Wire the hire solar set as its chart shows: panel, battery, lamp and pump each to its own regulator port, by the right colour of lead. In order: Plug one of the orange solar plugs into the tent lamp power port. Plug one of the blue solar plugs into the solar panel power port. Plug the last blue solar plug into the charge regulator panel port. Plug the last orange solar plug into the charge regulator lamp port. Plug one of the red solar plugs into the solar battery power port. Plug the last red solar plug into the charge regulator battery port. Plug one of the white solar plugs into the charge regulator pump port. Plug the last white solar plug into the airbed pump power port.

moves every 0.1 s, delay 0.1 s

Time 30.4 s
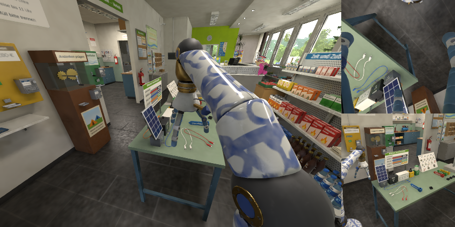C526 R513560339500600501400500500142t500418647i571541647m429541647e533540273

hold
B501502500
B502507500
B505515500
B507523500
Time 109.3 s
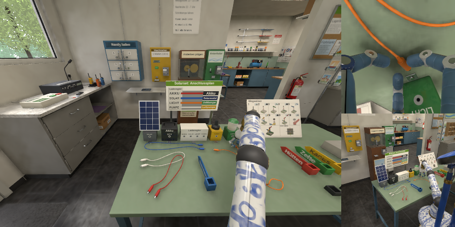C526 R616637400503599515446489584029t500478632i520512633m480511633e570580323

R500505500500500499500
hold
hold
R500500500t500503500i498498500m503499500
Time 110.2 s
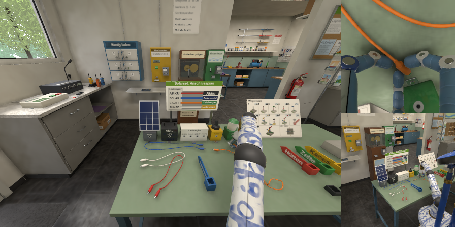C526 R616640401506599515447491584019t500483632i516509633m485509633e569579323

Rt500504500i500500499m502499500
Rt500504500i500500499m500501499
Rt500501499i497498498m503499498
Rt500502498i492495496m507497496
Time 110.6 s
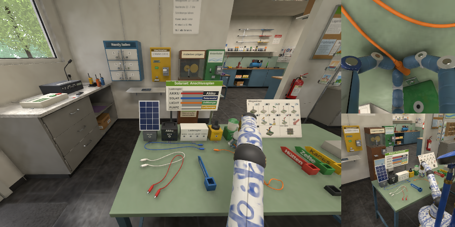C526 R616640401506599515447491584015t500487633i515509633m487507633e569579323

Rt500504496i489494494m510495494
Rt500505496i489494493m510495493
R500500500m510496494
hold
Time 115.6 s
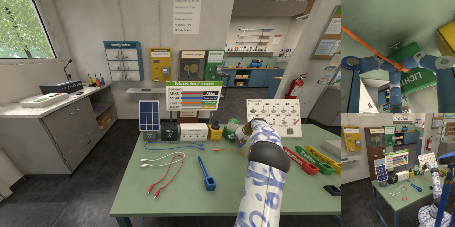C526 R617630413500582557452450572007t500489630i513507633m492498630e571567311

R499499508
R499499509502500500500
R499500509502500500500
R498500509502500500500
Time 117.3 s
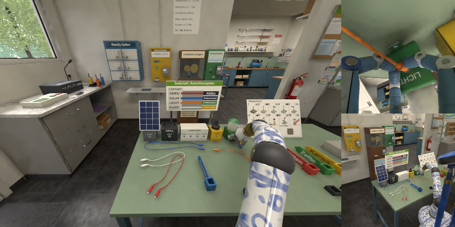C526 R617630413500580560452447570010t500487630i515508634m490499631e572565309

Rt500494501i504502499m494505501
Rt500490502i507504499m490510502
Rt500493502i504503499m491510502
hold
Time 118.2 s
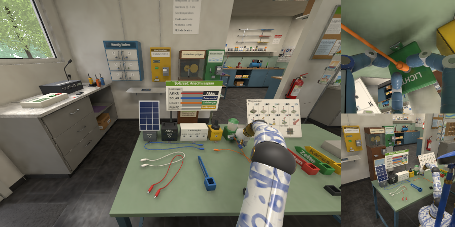C526 R617630412500580560452447570027t500477632i520511633m483508631e572565309

R499499494m495508503
R500499493
R500499494
Rm501497499
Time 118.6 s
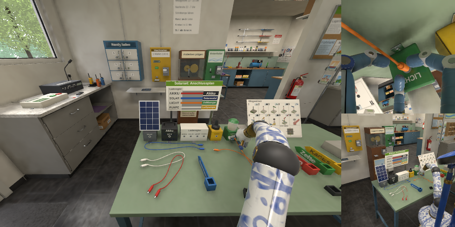C526 R616630410500580560452447570032t500477632i520511633m478516634e571563307

Rm503496499
Rm503496499
Rt500502500i498499500m502497499
R500497500t500501499i498499499m502498498
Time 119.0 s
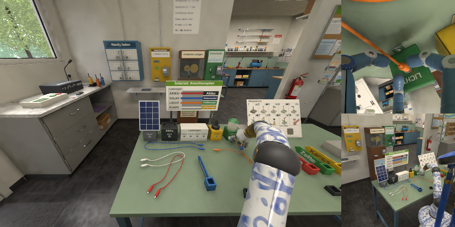C526 R616630410500580560452447570030t500477632i520511633m480512633e571563307

R500494499500501501500t500504498i493496496m506496496
R500492498498504503500t500500499i499499499m502499499
R500492499495507505500t500503499i495497498m505497498
R500493499491511508500t500499502i503502502m499501502
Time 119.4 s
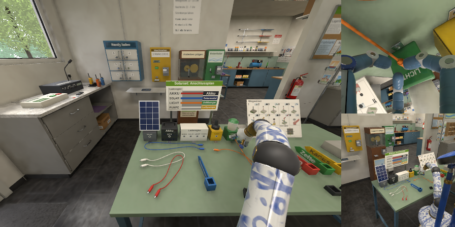C526 R616628409500581559456447573022t500480631i515509630m483510631e570562307

R499495499489515510500t500501500i499500500m502499500
R499499500488518511500t500499501i503502502m498501502
R499504500488518510500
R499507501491514507500t500499501
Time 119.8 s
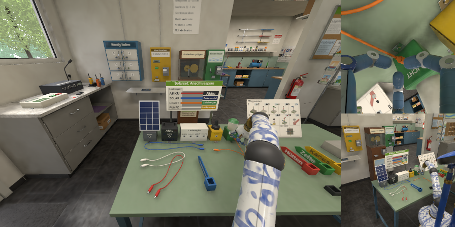C526 R616626408499589545483456588022t500480632i516509632m484509632e569567313

R499506501494510505500
R500505500496506503500
R500504500
hold
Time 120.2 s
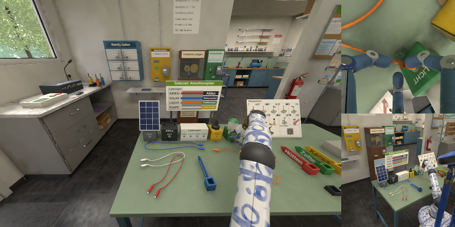C526 R616629408498593537497463593024t500479632i517510632m483510632e570574318

R500501500
hold
hold
R500501501
R499502502t500503500i498499500m502499500
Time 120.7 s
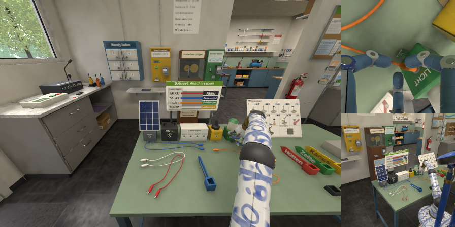C526 R616630408498593537497463593024t500479632i517510632m483510632e570574318

R499503502t500505500i496498500m504498500
R500502501t500505500
R500501500t500505500i496498500m504498500
Rt500505500i496498500m504498500
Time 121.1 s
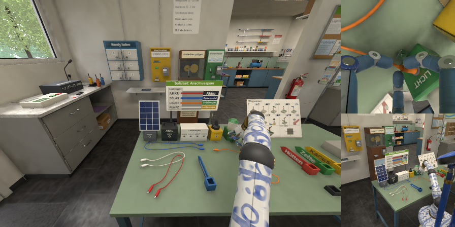C526 R616631409498593537497463593018t500483633i515509632m486508632e570575319

Ri496498500m504497500
R500499502t500505499i496497500m502499500
R500499503t500506499i496498500m499500500
R500499504t500501499i495498500
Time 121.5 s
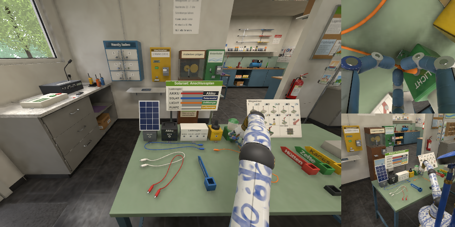C526 R616631409498593537497463593010t500486634i511506633m489506633e570575319

R499500505t500503498i498500500m502500500
R499500506t500508494i492497495m509497495
R500500507t500514490i487495489m516494490
R500500508t500517488i483494486m519493486
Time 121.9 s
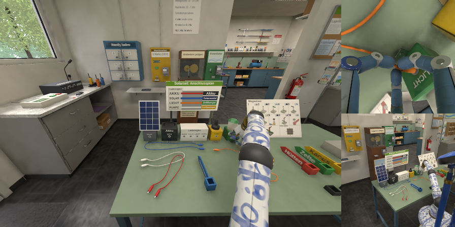C526 R616631410498593537497463593008t500486635i510502632m488503632e571576320

R499501508
R498501508i484496489m515497489
R498501508
Ri484497490
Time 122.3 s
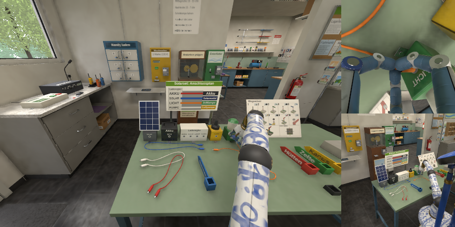C526 R616630411499593537497463593003t500488633i509499629m492499629e571578321

hold
hold
R497503508503499500500m515497490
R496505508504499500500
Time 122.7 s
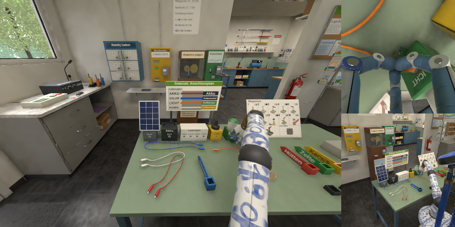C526 R616630411499593537497462593003t500488633i508498629m492499629e572578322

R494502507503500500500
R495497505
R498495505
R501495505i484497489
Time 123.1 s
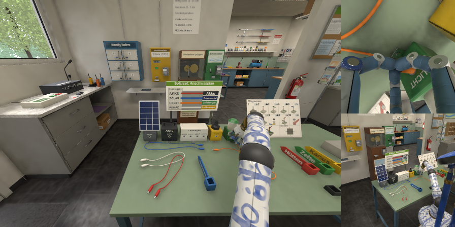C526 R615631412498591541498459591003t500488633i508498629m492499630e570575319

R502498505
R502502505
R500503505m515497489
R497504505
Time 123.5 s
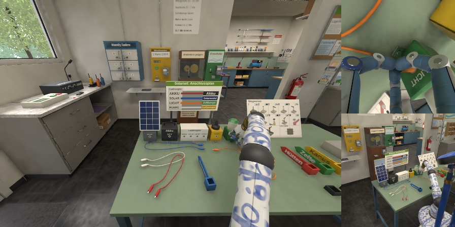C526 R616631412498591541497459591003t500488633i508498630m492499630e571576320

R496501505
R497497505
hold
hold
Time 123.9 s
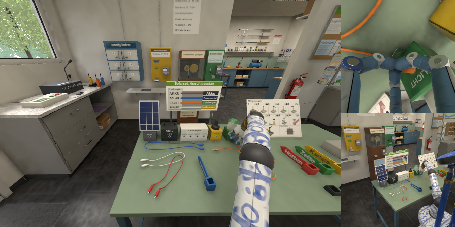C526 R616631412498591541497459591003t500488633i508498630m492499630e571575320

R498499502
R498499500
R498499498
R499498497t500515490m516496489
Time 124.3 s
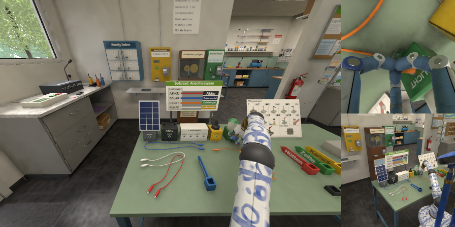C526 R615631411498591541497459591002t500489633i508499630m492500630e570574319

R499498497
Ri484494488m515494488
Rt500508492i490497492m510497492
Rt500498497i500503499m500503499
Rt500491499i508508502m492508502
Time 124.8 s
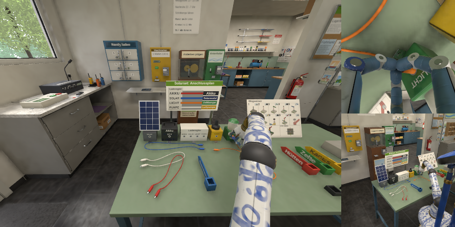C526 R615631410498591541497459591001t500491634i508501631m492501631e570573318

Rt500490500i509509503m491509503
Rt500491500i509509502m492509502
Rt500497500i504504501m494506501
Ri501501500m498502500
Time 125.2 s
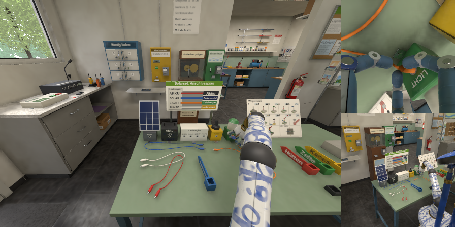C526 R615630410498591541497459591021t500481633i516509633m484509633e570573318

Rm501499500
hold
Ri500499500
R500499499
R500498499
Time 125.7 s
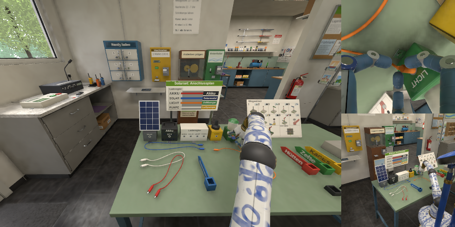C526 R615631410498591541497459591023t500480632i517510633m483510633e570573318

hold
hold
hold
R501492497t500497500i503502500m497502500
R499484492
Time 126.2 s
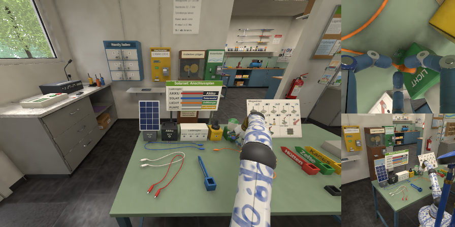C526 R615630410498591541497459591023t500480632i517510633m483510633e570573318

R492477485498500498500
R482475479496500497500
R465482477495501495500
R449493477493501493500
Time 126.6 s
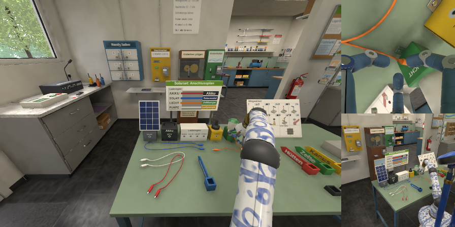C526 R611622404501592539496461592029t500478632i520511633m481512633e565565313

R439499483492501493500
R436501491491502493500
R435502496491502493500e460492497
R435503498491501493500
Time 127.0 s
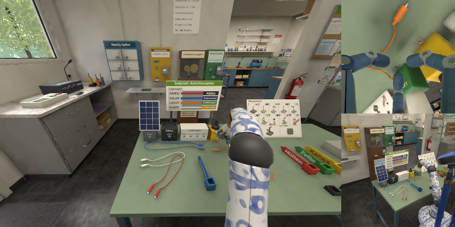C526 R588620397511595529495471596029t500477632i520511633m481512633e547553305

R437508498491501493500
R441514498492501493500
R453522497494501495500
R467526497495501497500
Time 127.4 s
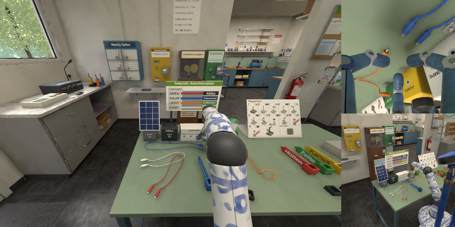C526 R561624396521596518494483598029t500477632i520511633m481512633e533553306

R480523498
R489517499499500499500
R496509499
hold
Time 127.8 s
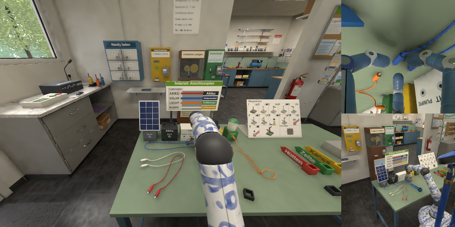C526 R551634395525596513495488599029t500477632i520511633m481512633e527555308

hold
hold
hold
R504502504
R507504508500500501500
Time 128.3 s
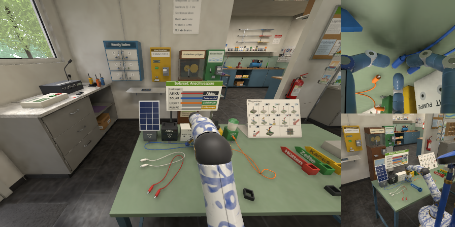C526 R550634395525596513495488599029t500477632i520511633m481512633e527556308

R508508509
R507510507
R504510505501499500500
R502509502t500504500i497499500m502498500
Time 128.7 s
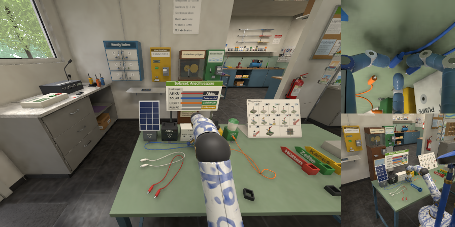C526 R553638398524596513495488599029t500477632i520511633m481512633e528558312

Rt500506500i496497500m504497500
R500502500i496497500m504497500
R500501500t500504500i496497500m505497500
R500502500t500503500i496498500m505498500
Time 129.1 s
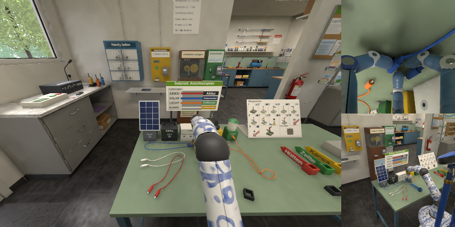C526 R554640399524596514494487599021t500482632i517510633m483509633e529559312

Rt500498500i496498500m501500500
R500502499i496498500m499500499
Ri499499500
R501503500t500503499i498498498m504497497
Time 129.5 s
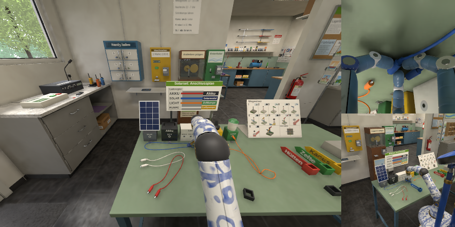C526 R554640399524596514494487599016t500483632i512508632m486509633e529559312

Rt500505498i496497496m508495496
Rt500507497i493495495m510494494
hold
R500501500
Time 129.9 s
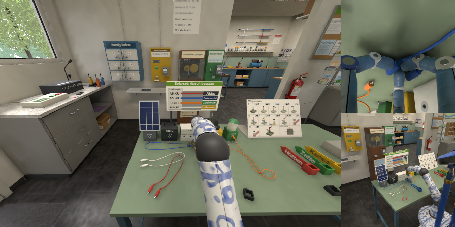C526 R554641399524596514494487599011t500484631i510507630m490508631e529559313

Rt500506498m505494496
hold
hold
hold
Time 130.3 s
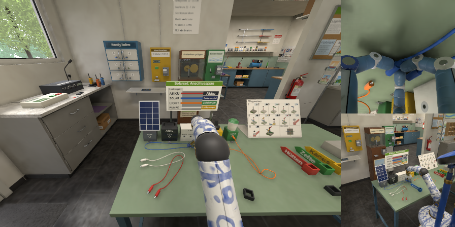C526 R554641399524596514494487599009t500484631i509507630m492508630e529559313

hold
hold
R500495500
R500487500500499500500
R497475500500495500500i496496497m503495497
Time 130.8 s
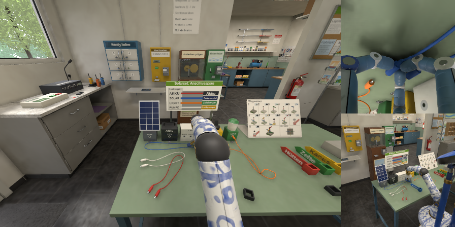C526 R554639399524596514494488599009t500484631i509507630m492508631e529559312

R490466500499489500500t500505498i497497498m502495498
R474467498499481499500
R458474498500476499500t500506498i496496497m503495497
R449485497500474499500t500507497i495495496m504494496
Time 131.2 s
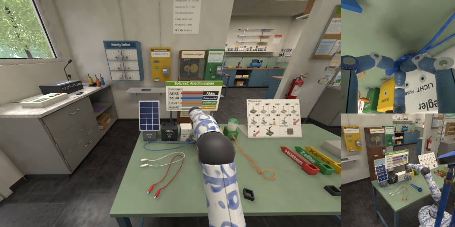C526 R546626398521596518473488595009t500484632i509507631m493508631e529555308

R444495497500474498500i494495495m505493495
R442500497501474498500t500507496
R441502497501473498500
R442501497502473497500
